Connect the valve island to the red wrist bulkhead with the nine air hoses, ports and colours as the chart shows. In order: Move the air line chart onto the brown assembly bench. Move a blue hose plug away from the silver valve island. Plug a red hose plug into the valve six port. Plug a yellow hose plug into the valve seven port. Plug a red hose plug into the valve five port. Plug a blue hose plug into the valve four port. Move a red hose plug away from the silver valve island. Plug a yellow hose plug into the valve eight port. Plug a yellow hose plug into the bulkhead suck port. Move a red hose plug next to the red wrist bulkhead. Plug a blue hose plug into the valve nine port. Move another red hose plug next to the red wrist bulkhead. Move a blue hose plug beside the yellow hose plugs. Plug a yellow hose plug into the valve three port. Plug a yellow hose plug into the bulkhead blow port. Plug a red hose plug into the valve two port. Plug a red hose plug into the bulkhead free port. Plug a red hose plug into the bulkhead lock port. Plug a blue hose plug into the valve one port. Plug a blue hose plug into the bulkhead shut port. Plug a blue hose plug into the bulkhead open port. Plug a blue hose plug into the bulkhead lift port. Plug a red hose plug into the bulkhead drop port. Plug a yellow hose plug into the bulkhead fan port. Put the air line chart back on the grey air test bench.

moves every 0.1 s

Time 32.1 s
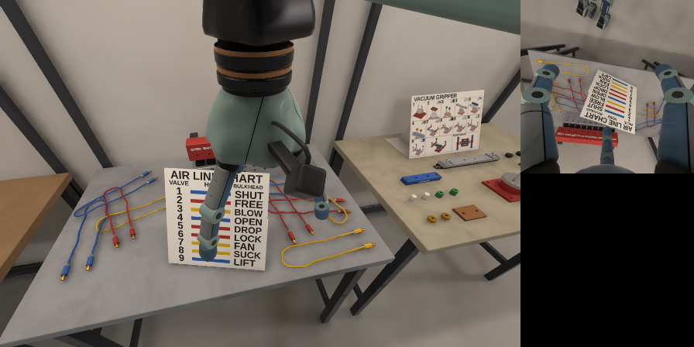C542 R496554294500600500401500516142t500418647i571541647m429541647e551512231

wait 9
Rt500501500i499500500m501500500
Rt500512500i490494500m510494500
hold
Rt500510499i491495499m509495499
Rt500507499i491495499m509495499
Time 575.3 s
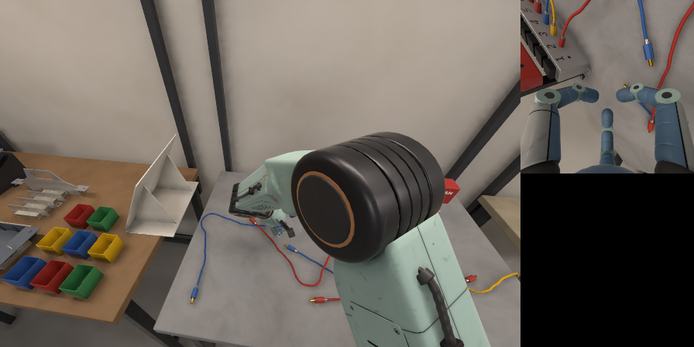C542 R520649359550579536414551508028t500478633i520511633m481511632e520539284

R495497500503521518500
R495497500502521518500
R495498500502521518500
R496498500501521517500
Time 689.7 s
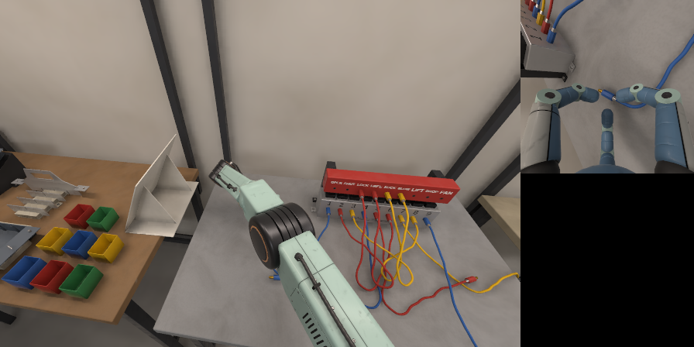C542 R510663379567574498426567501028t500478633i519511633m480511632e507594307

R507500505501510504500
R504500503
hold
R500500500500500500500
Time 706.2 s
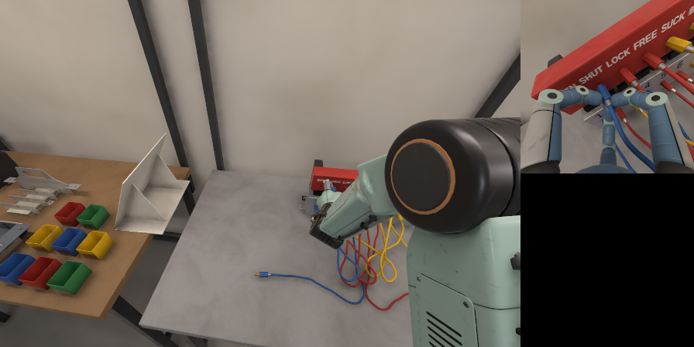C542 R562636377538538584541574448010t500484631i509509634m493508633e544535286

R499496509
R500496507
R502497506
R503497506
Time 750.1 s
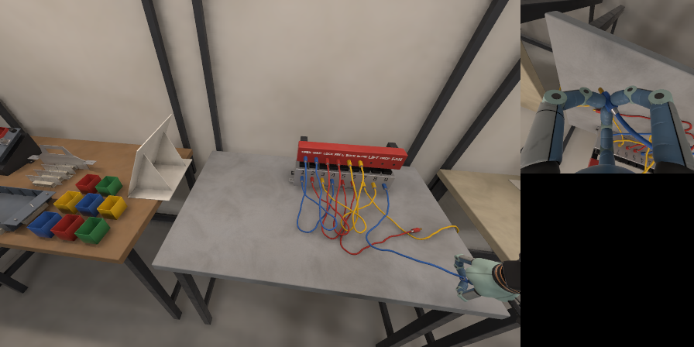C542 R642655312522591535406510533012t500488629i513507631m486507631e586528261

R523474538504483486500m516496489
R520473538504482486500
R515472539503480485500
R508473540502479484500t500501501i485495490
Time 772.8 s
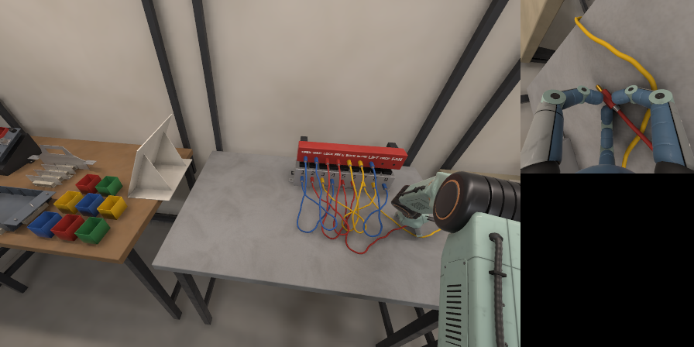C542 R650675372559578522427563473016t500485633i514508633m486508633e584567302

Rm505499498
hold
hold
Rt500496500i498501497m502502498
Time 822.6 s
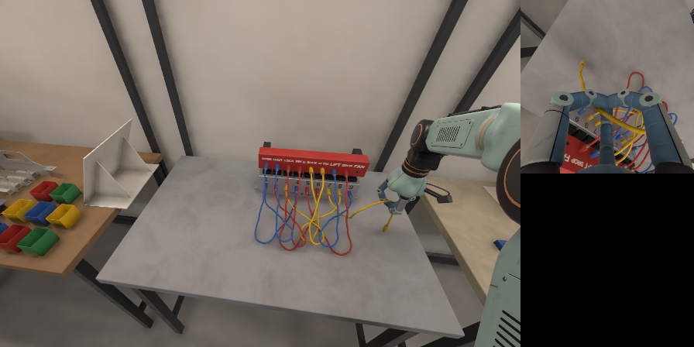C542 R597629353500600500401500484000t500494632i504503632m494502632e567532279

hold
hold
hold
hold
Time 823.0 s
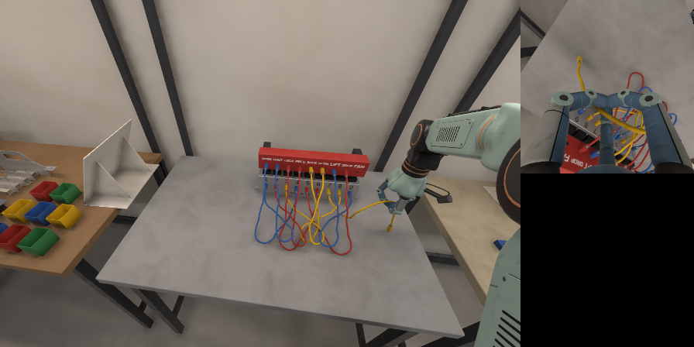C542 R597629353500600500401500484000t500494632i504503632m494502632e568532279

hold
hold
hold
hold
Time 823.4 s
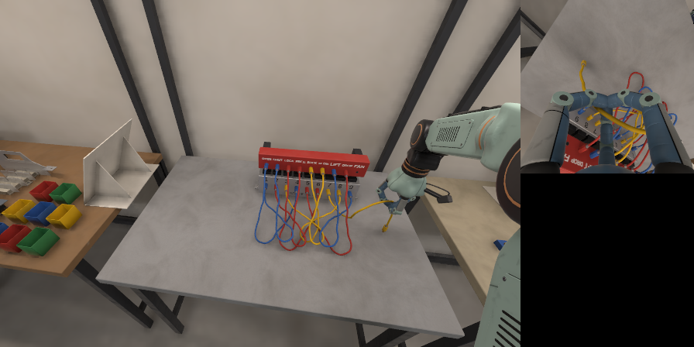C542 R597629353500600500401500484000t500494632i504503632m494502632e568532279

hold
hold
hold
hold
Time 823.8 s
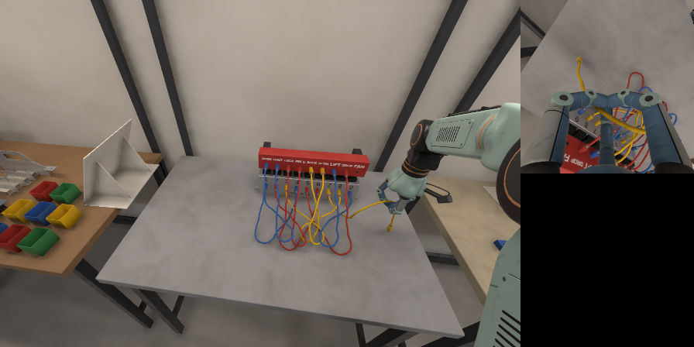C542 R597629353500600500401500484000t500494632i504503632m494502632e568532279

hold
hold
hold
hold
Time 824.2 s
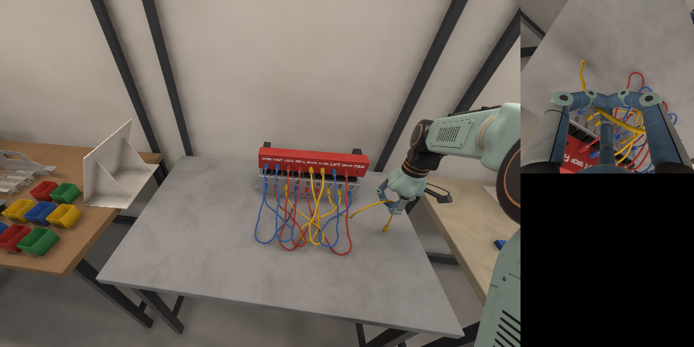C542 R597629353500600500401500484000t500494632i504503632m494502632e568532279

hold
hold
hold
hold
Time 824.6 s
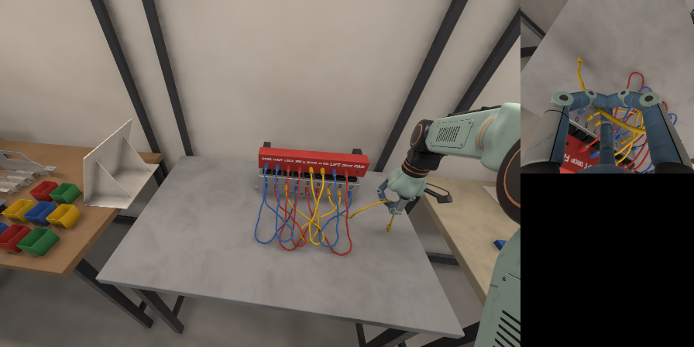C542 R597629353500600500401500484000t500494632i504503632m494502632e568532279

hold
hold
hold
hold
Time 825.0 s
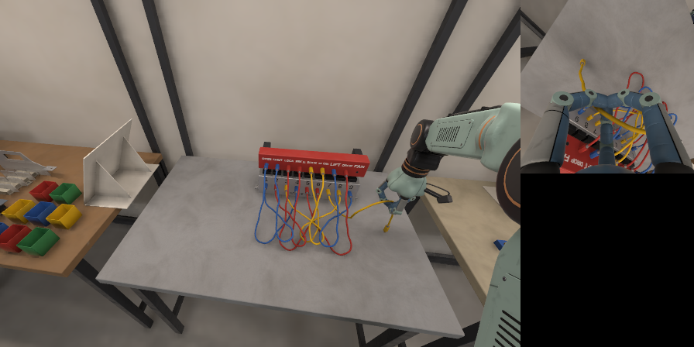C542 R597629353500600500401500484000t500494632i504503632m494502632e568532279

hold
hold
hold
hold
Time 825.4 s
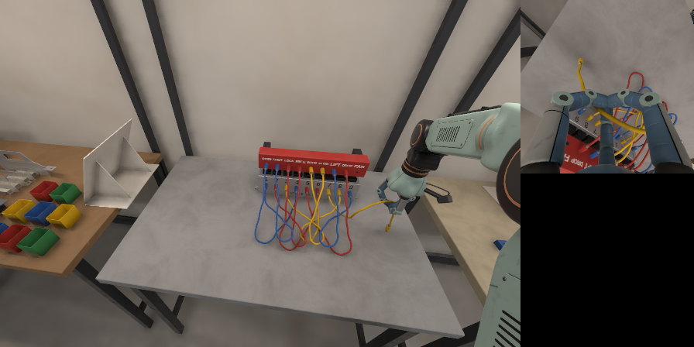C542 R597629353500600500401500484000t500494632i504503632m494502632e568532279

hold
hold
hold
hold
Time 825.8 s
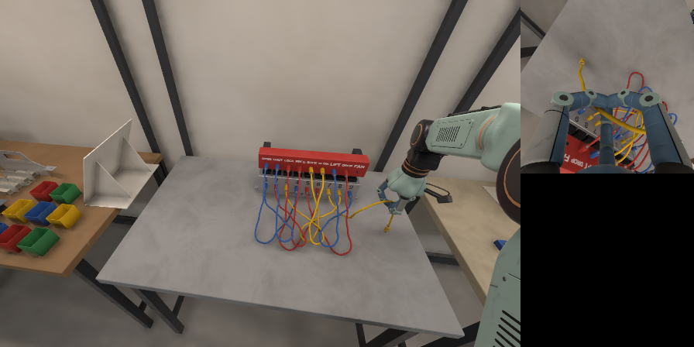C542 R597629353500600500401500484000t500494632i504503632m494502632e568532279

hold
R500506494500498500500
R500512487500495500500
R500515482500493500500
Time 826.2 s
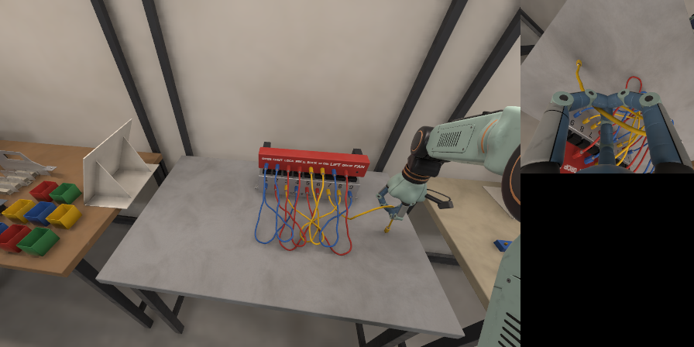C542 R597632350500600500402500481000t500494632i504503632m494502632e567531278

R500518479500493500500
R500520478500493500500
R500520477500493500500
R501519477500493500500
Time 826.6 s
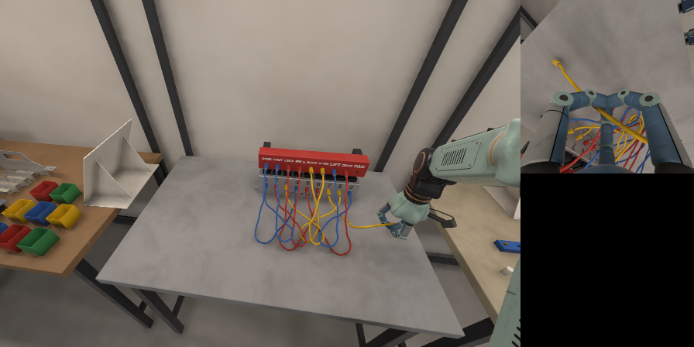C542 R597641339500600500405500469000t500494632i504503632m494502632e568529275

R501519477500493500500
R501519477500493500500
R501519478500494500500
R501520479500494500500
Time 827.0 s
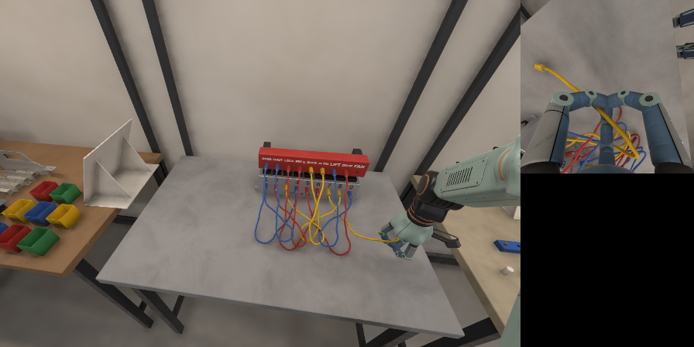C542 R598650329500600501409500459000t500494632i504503632m494502632e569528273

R501521480499494499500
R501522480499494499500
R501523480500493500500
R501524481500494500500
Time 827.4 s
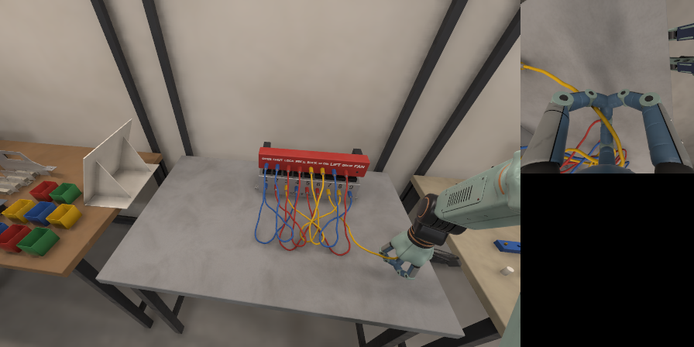C542 R598660320500600500413500450000t500494632i504503632m494502632e571529274

R501525482500495500500
R501525486500495500500
R502525488500496500500
R502523491
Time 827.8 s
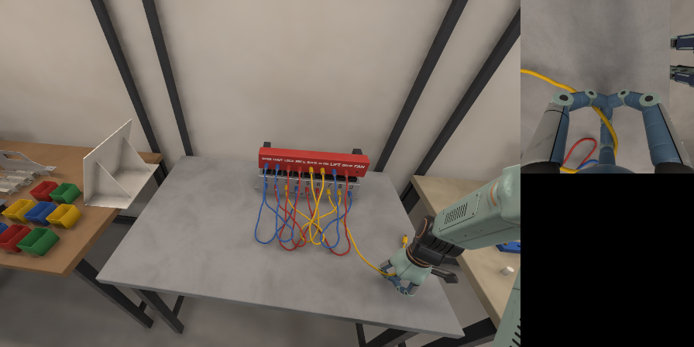C542 R598671314500600500416500445000t500494632i504503632m494502632e575533277

R501519495500498500500
R500511497
R500503499
hold
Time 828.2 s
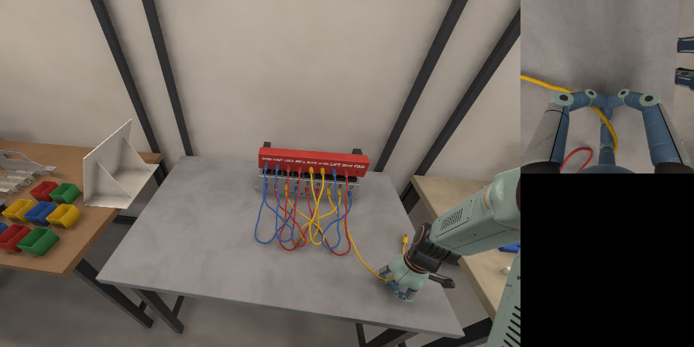C542 R599675313500600500417500444000t500494632i504503632m494502632e577536280

hold
hold
R497501497500501500500
R493502495
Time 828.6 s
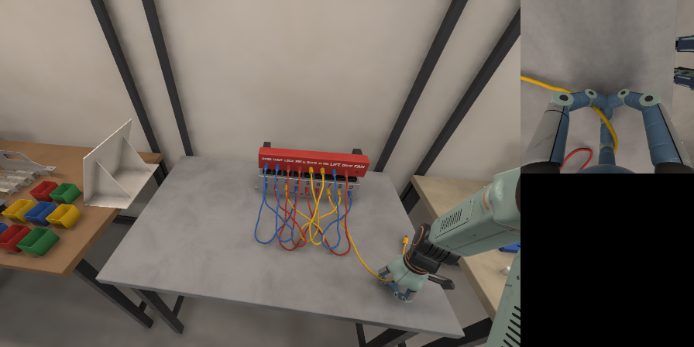C542 R598676312500600500417500445000t500494632i504503632m494502632e576536280

R491502493500502500500
R490503491500503500500
R489503490500503500500
R489503491501503500500
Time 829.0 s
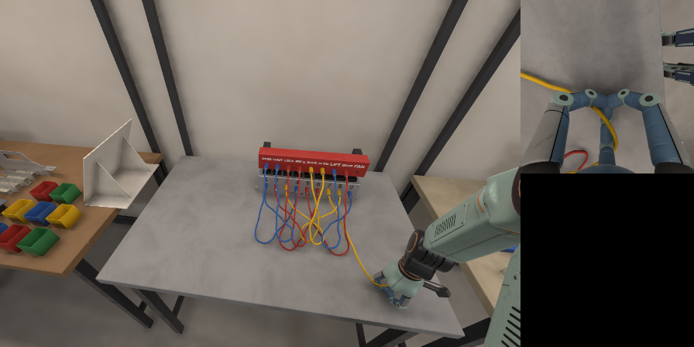C542 R593677309500600500414500449000t500494632i504503632m493502632e575535280

R490503492501503500500
R493503494500503500500
R496501496
hold
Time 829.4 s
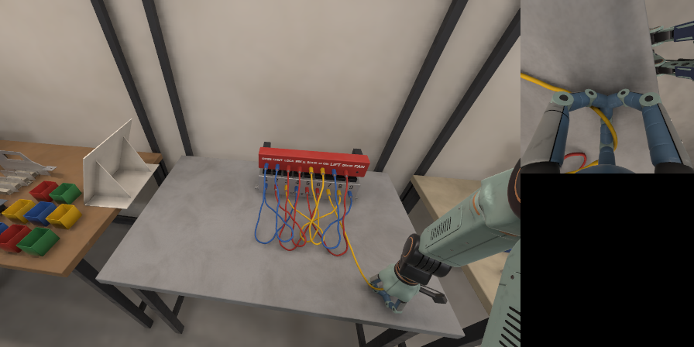C542 R590678307500600500412500452000t500494632i504503632m493502632e573535280

R500500498
hold
R500500499
hold
Rt500518485i476485474m523488476
Rt500508491i486491484m514493485
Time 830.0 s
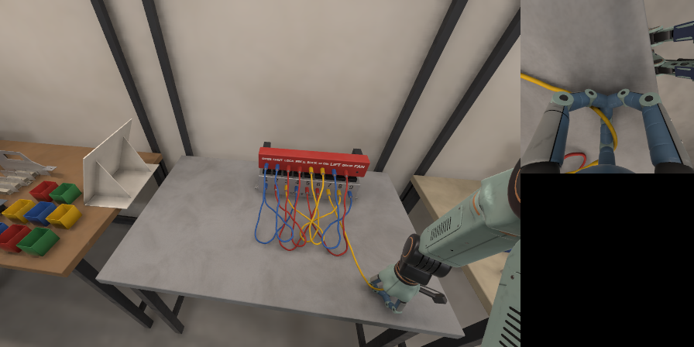C542 R590678307500600499412500452000t500494632i504503632m493502632e573534280

Rt500488501i507503498m495505498
Rt500478503i522512502m480513502
Rt500480503i524514503m477516503
Rt500482502m478515503
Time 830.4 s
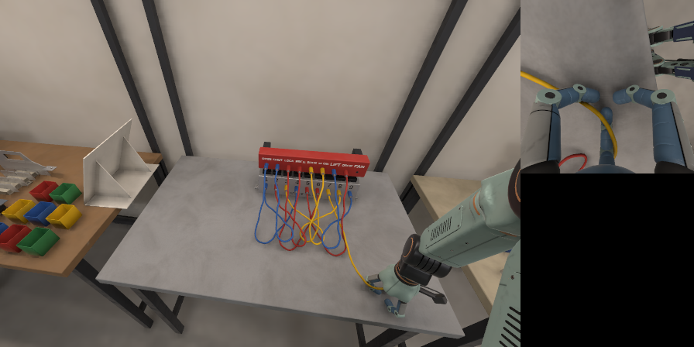C542 R590678307500600499412500452022t500480633i515509632m483508632e573534280

Rt500491500m485511501
Rm491507500
hold
Rm499501500
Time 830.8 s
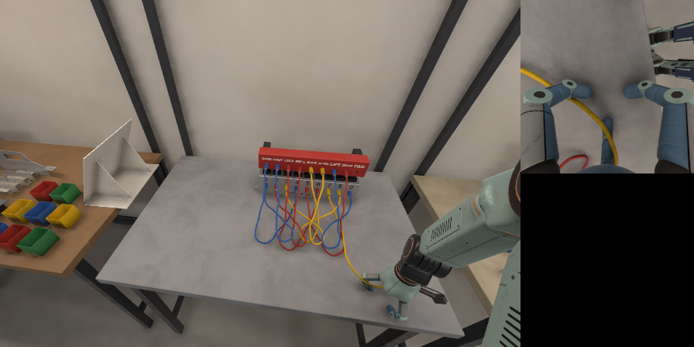C542 R590678307500600500412500452056t500467634i529517634m464522634e574534280

Rm502499500
Rm504497500
Rm505497500
Rm505497500
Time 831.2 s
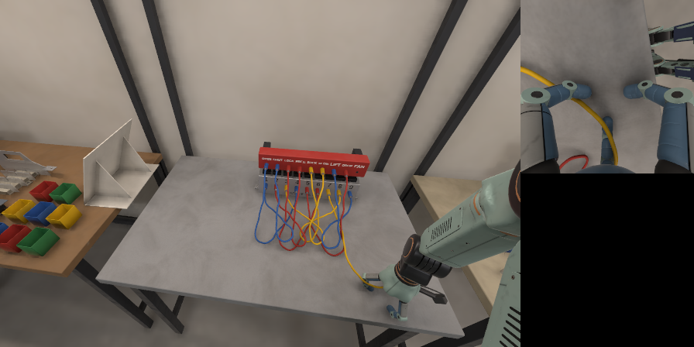C542 R590678307500600500412500452054t500467634i529517634m466520634e574534280

Rm505497500
Rm504497500
Rm504498500
Rm503498500
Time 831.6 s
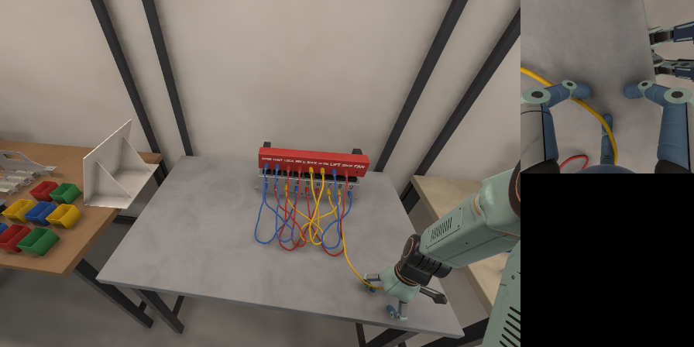C542 R590678307500600500412500452050t500467634i529517634m471517634e574534280

hold
Rt500499503i505503507m496502508
Rt500495507m494504509
Rt500496506i505503507m493504509
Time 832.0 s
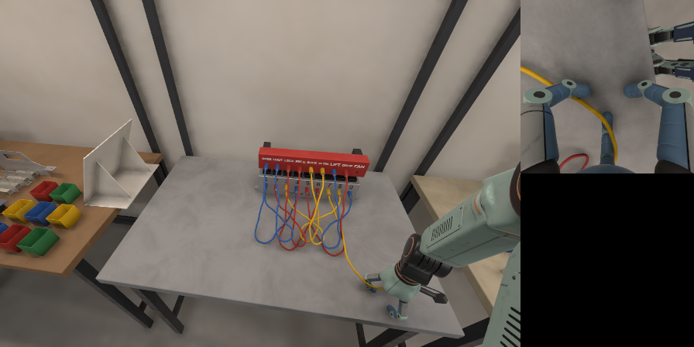C542 R591677307500600500412500452051t500465637i529517637m473516637e573534280

Rt500497503i507503505m491505507
Rt500497501i507503504m489506506
Rt500495501i508504504m488507505
Rt500498498i508504503m486508504
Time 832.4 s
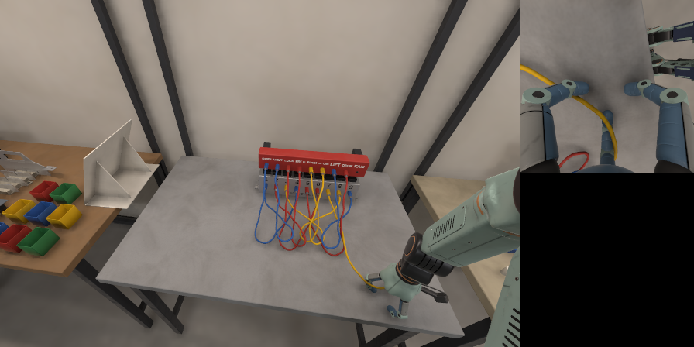C542 R591676307500600500412500452054t500462640i530518640m473516640e573534279

Rt500501496i509504503m485508504
R499507500500501500500t500503497i509504503m484508504
R498507501500508500500t500501501i510505503m485508504
R496507503500515499500t500499503i510505503m485508503
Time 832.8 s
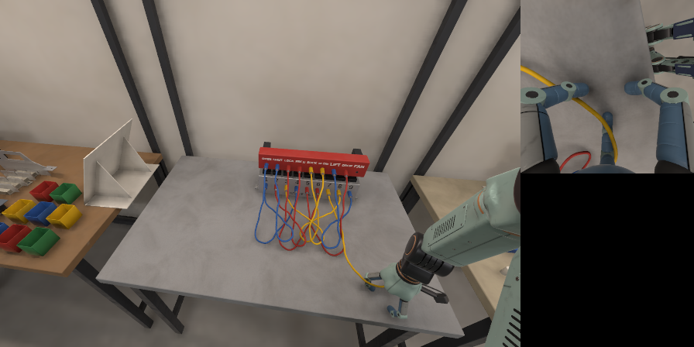C542 R590676308499600500410499456057t500463637i533517640m469519641e573534279

R495507506500519499500t500498503i509507503m485507503
R494507509500522499500t500499502
R495505509500520499500i504507503
R497503508500515499500t500500501i501506503m490503503
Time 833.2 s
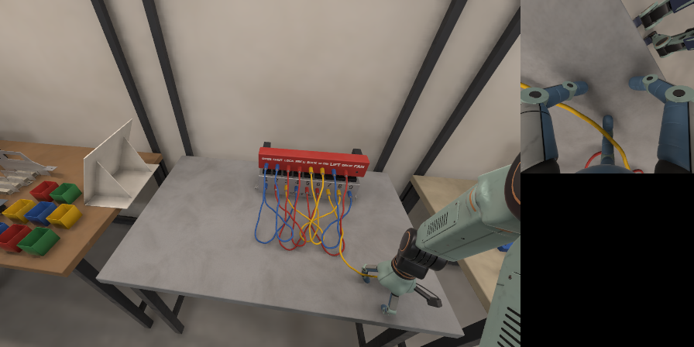C542 R589676310500600500402500481069t500461640i540518641m463523641e572534280

R498496506500511499500i498505502m493501502
R500488504501507499500i496504501m496500502
R501477503i494498499m505497499
R502469502500501500500i494496498m510495498
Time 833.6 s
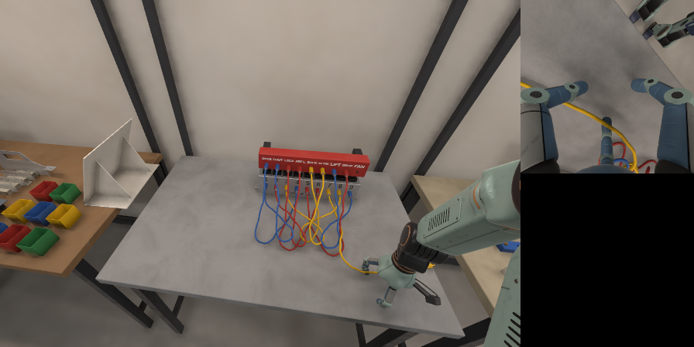C542 R588670312500600500400500495073t500461641i538524643m456524644e570531276

R504466503m510496497
R505468503
R503481502i499499499m503499499
R501495501
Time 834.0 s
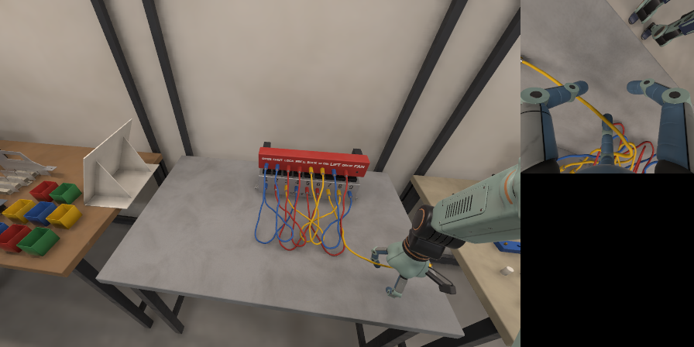C542 R590658313500600500400500495063t500461641i534520641m466520641e566525268

R500500501
hold
hold
hold
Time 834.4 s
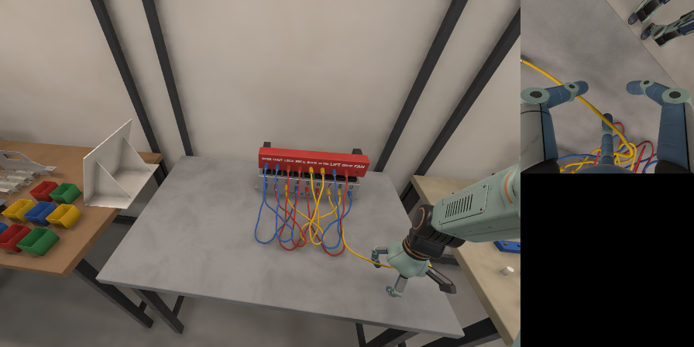C542 R590658313500600500400500495062t500461641i533520641m466520641e566525268

hold
R496504498500498500500t500502498i496497494m504497494
R492509497500495500500t500505494
R488517495500492500500i496497494m504498494
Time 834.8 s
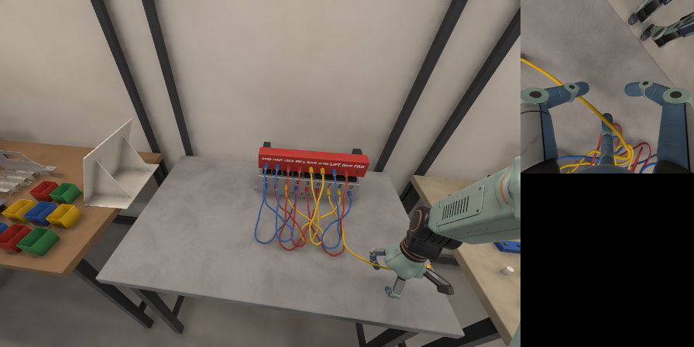C542 R589659313500600500400500493057t500463640i531518638m468518638e566525269

R486524494500490500500i498499496m503499496
R487529494500487500500t500501498
R488530493500486500500
R491526494500487500500t500502499i499499500
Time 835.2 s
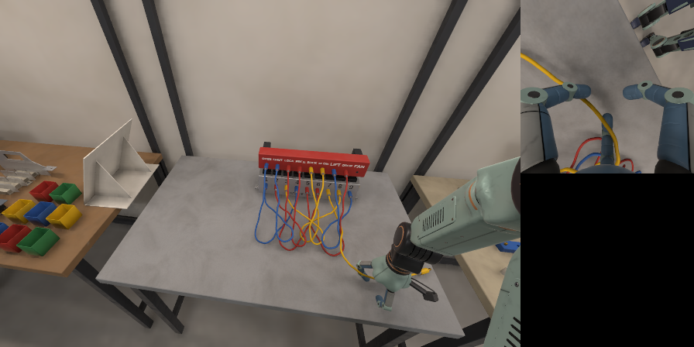C542 R583672310500600500404500473049t500467635i528516632m472516633e567530277

R494519496500490500500t500501502i495497499m505497498
R496512497501494500500t500499501i500499500m500500499
R498506498501497500500t500501499i499500500m501500500
Rt500504496i497498499m503498499
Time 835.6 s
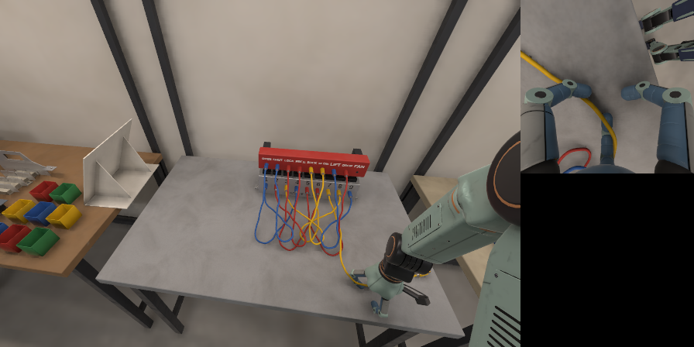C542 R581678309500600500407500463047t500467635i526515632m473515632e568534281

R500501499m504498499
Rt500502498i498499499m503499499
R500500500m501500500
Ri501501500
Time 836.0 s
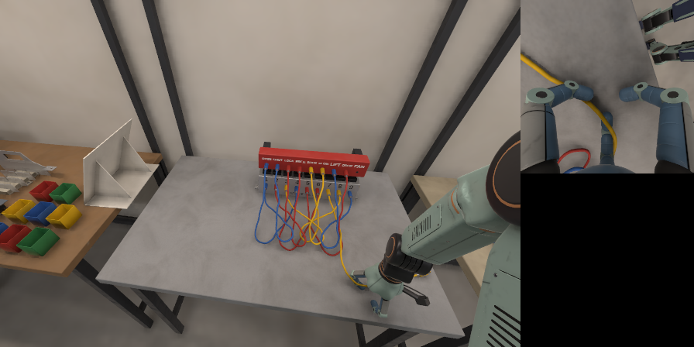C542 R581678309500600500407500463040t500470632i523513631m475514632e568534281

Rt500501500i499500500m502500500
Rt500503500i497498500m504498499
Rt500509497i489493495m512494495
Rt500515493i481489488m520489488
Rt500519490i477487483m524487483
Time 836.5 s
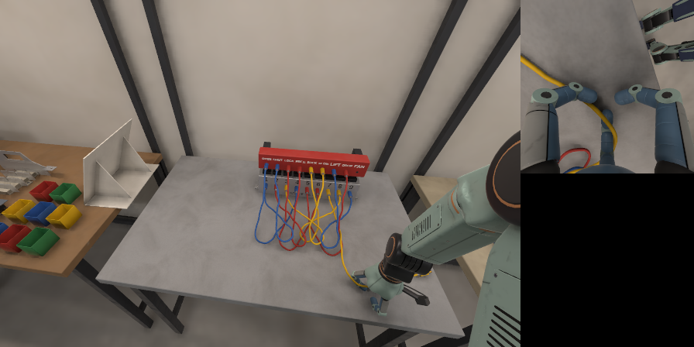C542 R581678309500600500407500463028t500476630i517510629m481511630e568534281

Rt500515492i483490488
Rt500511497i490494497m512493494
Rt500508499i488495496m513495495
Rt500510498i487494494m514494493
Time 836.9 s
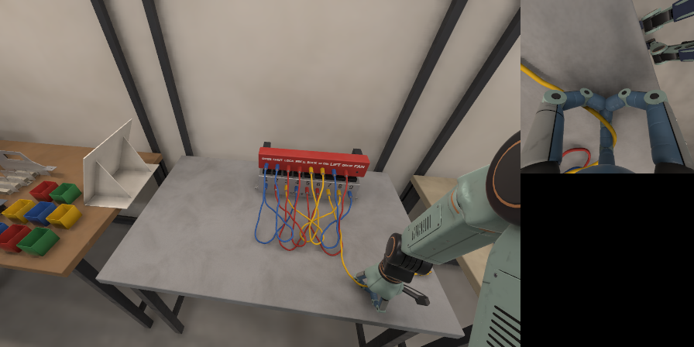C542 R581678309500600500407500463000t500490626i506502625m493502626e568534281

Rt500511495i484493489m516492488
Rt500512493i483492486m518492486
Rt500513492i482491485m519491484
Rt500513491i481491484
Rt500514491i481490483m520490483
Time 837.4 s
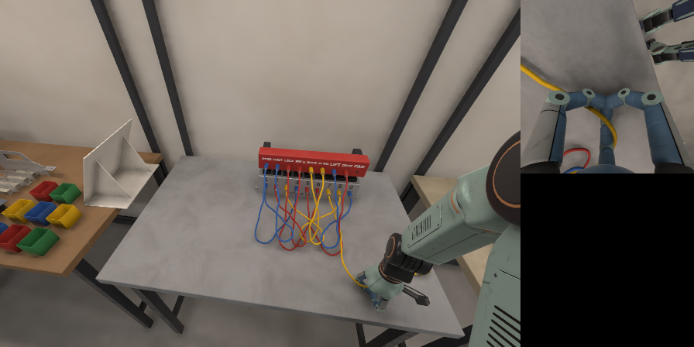C542 R581678309500600500407500463000t500492629i506502629m494502629e568534281

Rt500514490i480490482m520490482
Rt500515489i480490481m521490481
Rt500516488i479489480m521489480
R500498500m521489479
R503490501499504500500i479489479
R506481503499509500500t500516487m522489478
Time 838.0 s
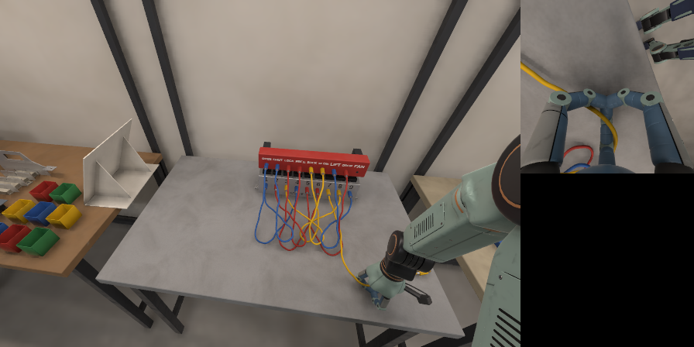C542 R582675309500600500406500467000t500493630i505502630m494502630e568533280

R509473504500513500500
R510468505500517500500
R509466506500519500500i478488478
R509465507500520500500
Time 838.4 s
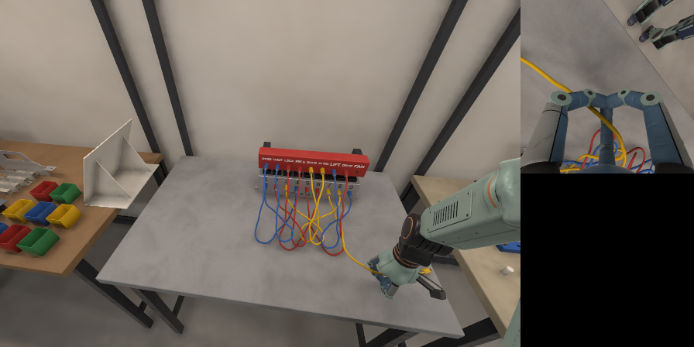C542 R585663311500600500401500489000t500493631i505502630m494502631e566526271

R509464507500521500500
R508464507500521500500t500516487
R506466506500522501500m522488478
R504468505500523501500
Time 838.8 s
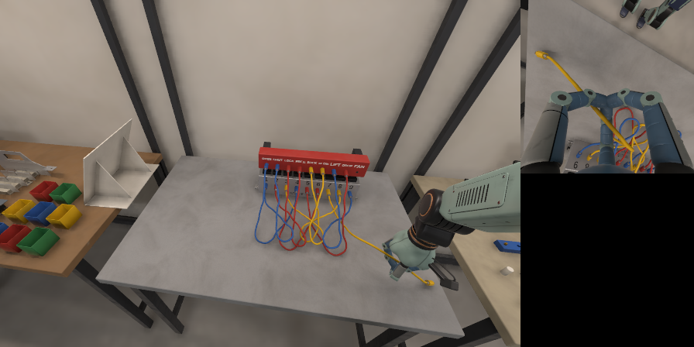C542 R589645314500600500404500527000t500493631i505502631m494502631e563520261

R502470503499524500500
R500474500499523500500
R498476499500524500500t500517486
R498478499500524500500
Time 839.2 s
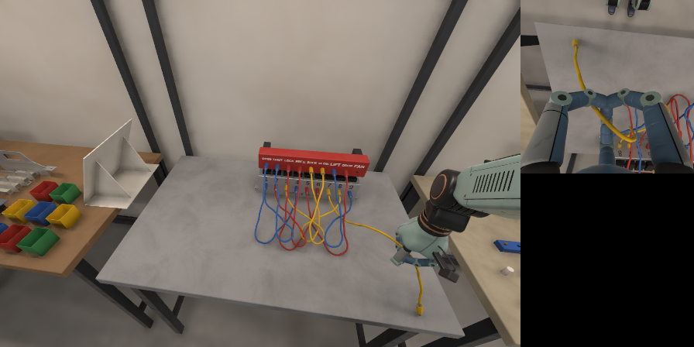C542 R588634314500600500420500559000t500493631i505502631m494502631e559517254

R498482498500522500500m523488477
R498487497500518500500
R498493498500510500500
hold
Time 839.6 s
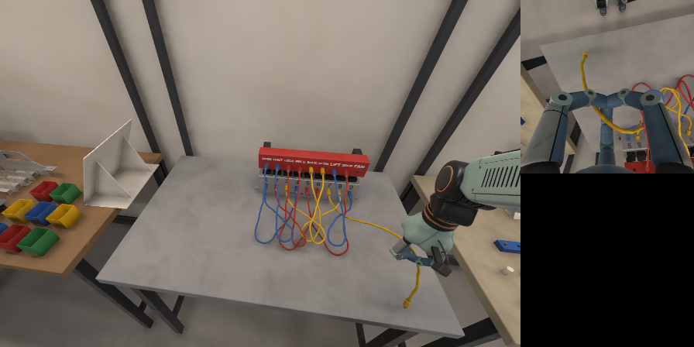C542 R588629313500600500434501575000t500494631i505503631m494502631e557516250

hold
hold
hold
hold
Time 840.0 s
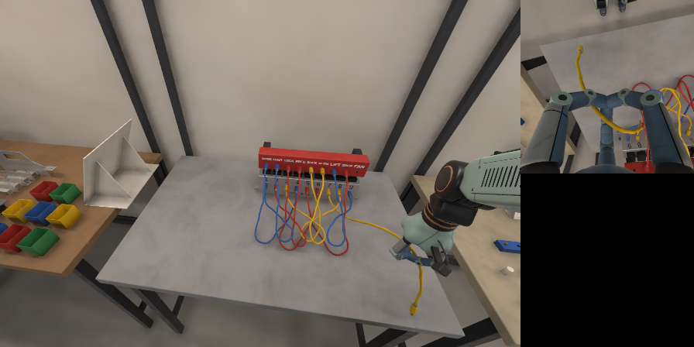C542 R588629313500600499434501575000t500494631i505503631m494502631e557516250

hold
hold
hold
hold
